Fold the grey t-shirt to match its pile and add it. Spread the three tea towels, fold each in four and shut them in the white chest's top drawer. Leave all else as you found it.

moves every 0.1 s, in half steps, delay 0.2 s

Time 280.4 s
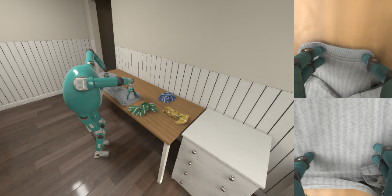C532 R458717595500600501569500572110t500436646i512563647m488563646e438632527 L355717684500600500569500572070t500544646i512457647m488458646e315597671

R500466500i500500501 L506470495m500499500
R498460501t500500499i500501500 L505460493
R500458500m500501500 L503454495i500499500m500501500
R499460498t500501500m500499500 L505454496t500499500i500499500
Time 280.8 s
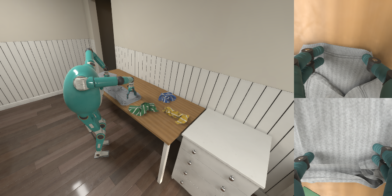C532 R458712595500600500569500572109t500437646i512562647m488563647e439629527 L356713683500600501570500572070t500544646i512458647m488456647e313595670

R499464498t500505501i500496501m500495501 L506458495500504500500i500499500
R499468498t500503500i500496500m500496500 L509464492500508500500i500501500m500501500
R499470496t500507501i500495501m500495501 L512466490500508500500i500501500
R496472493t500499500i500501500m500499500 L514466488498508501500t500498500m500501500
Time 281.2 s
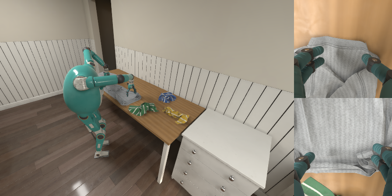C532 R458704595500600500569500572104t500439646i512561647m488560647e441624525 L358703682500600501571499570070t500544646i512457647m488457647e308591666

R497472490t500501500i500499500m500498500e508472488 L516466488498508501500t500499500
R497472487t500510501i500491501m500491501 L521468487500508500500t500498500i500501500m500502500e489502494
R497472484500502500500t500503499i500498499m500497499 L522468486500508500500t500499500m500501500
R494472481t500502499i500498499m500497499 L524468485500508500500t500498500i500501500m500501500
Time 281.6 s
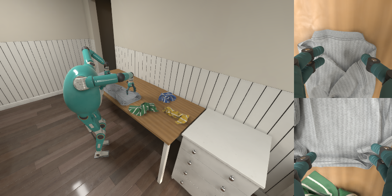C532 R457696593500600500569500572096t500443646i512557648m488556647e443617522 L362695679500600501576500565068t500543646i512458647m488458647e305590663

R495474478t500499499i500499499m500499499 L525470483500508500500t500499500i500501500
R493476477t500501500i500497500m500497500 L530472482500508500500m500501500
R492476475t500503500i500496500 L534472481500508500500i500501500
R491478471t500504500i500496500m500496500 L537472479500510500500t500498500i500501500m500501500
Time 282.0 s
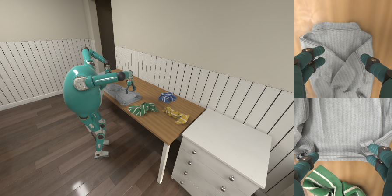C532 R456690588500600500570500572090t500446646i512554647m488552646e445613516 L367688676500600501580499560066t500541646i512459647m488459647e304590663

R491480468t500504500i500496500 L539474477500510500500t500499500m500501500
R490482467i500496500m500495500 L540476479497508500500t500499500i500501500m500501500
R490482467t500502500i500496500 L541478478497508500500i500502500m500501500
R490484464t500502500i500496500m500495500 L544478475500508500500t500499500i500501500
